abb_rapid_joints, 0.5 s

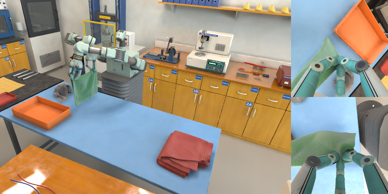R joints 128 24 -93 104 -92 115 84, 389 -71 282, 0 0 -100, -74 67 0, 5, tips 0 -8 146, 10 7 145, -8 7 147. L joints 119 -2 -98 55 -105 101 11, 609 -71 284, 32 -12 -94, 91 -24 34, 0, tips 0 3 146, 3 -7 148, -13 -4 142. Torso joints 248. Base. Camera 1624 992 940, -79 -36 -50, -44 90 5
T_ROB_R: MoveAbsJ [127.8,24.0,-92.7,104.3,-92.1,115.3,84.2], vmax, fine, tool0;
T_ROB_R: g_MoveTo 4.7;
T_ROB_R: Set_thumb [0.0,-7.7,145.9];
T_ROB_R: Set_index [10.0,7.4,145.3];
T_ROB_R: Set_middle [-8.3,7.0,146.9];
T_ROB_L: MoveAbsJ [119.2,-2.3,-97.5,54.9,-104.8,100.8,10.9], vmax, fine, tool0;
T_ROB_L: g_MoveTo 0.0;
T_ROB_L: Set_thumb [0.0,3.0,146.0];
T_ROB_L: Set_index [3.1,-6.6,147.5];
T_ROB_L: Set_middle [-12.6,-3.9,141.7];
Set_torso [247.8];
Set_base [0.0,0.0,0.0];

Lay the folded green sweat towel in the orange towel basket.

T_ROB_R: MoveAbsJ [127.8,23.9,-92.7,104.3,-92.1,115.3,84.3], vmax, fine, tool0;
T_ROB_R: g_MoveTo 40.3;
T_ROB_R: Set_thumb [0.0,23.3,122.8];
T_ROB_R: Set_index [-24.8,-14.2,111.8];
T_ROB_R: Set_middle [28.6,-17.0,108.6];
T_ROB_L: MoveAbsJ [119.3,-1.7,-97.5,56.0,-104.9,100.7,11.4], vmax, fine, tool0;
T_ROB_L: g_MoveTo 42.1;
T_ROB_L: Set_thumb [0.0,-28.2,120.5];
T_ROB_L: Set_index [-34.5,19.3,104.8];
T_ROB_L: Set_middle [17.6,9.9,118.7];
Set_base [0.0,0.1,0.0];
